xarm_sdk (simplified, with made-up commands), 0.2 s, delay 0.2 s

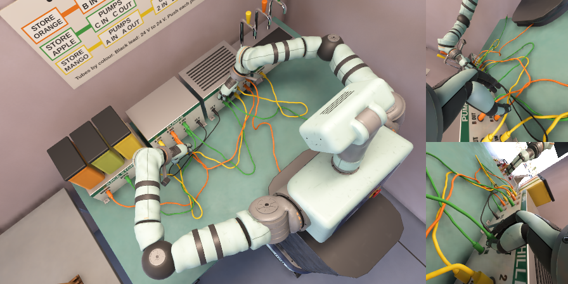R 543 1 116, 14 1 -99, 5 100 1, 8, tips 15 27 104, 18 48 106, 2 48 104. L 449 295 148, 12 -1 -99, 1 100 -1, 39, tips 13 -14 105, 17 -65 105, 3 -65 105. Base. Camera 45 357 1104, 36 -17 -92, -64 -76 -10
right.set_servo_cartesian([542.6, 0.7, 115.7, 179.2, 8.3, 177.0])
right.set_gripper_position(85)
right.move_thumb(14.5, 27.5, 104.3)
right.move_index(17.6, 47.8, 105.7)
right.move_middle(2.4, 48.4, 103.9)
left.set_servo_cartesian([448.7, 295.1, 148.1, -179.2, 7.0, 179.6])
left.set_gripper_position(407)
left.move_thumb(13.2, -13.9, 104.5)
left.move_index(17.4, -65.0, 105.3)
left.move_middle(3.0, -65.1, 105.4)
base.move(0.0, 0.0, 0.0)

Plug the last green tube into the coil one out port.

right.set_servo_cartesian([560.9, -1.1, 115.9, 179.2, 8.5, 176.7])
right.set_gripper_position(0)
right.move_thumb(20.2, 67.0, 79.8)
right.move_index(15.7, 18.6, 87.9)
right.move_middle(4.1, 35.6, 97.2)
left.set_servo_cartesian([448.8, 294.8, 148.2, -179.2, 7.0, 179.6])
left.set_gripper_position(410)
left.move_thumb(13.5, -13.6, 104.5)
left.move_index(17.4, -65.4, 105.8)
left.move_middle(3.1, -65.2, 105.4)
base.move(0.1, 0.0, 0.0)
